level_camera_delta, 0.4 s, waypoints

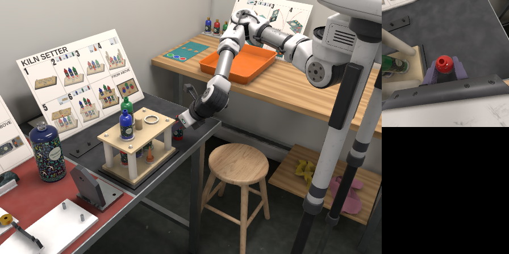R -28 711 1040, -52 75 41, 62 0 79, 36. Camera 1564, 1 57 82, 100 -3 0

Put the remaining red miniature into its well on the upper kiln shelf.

R500482500500499500464
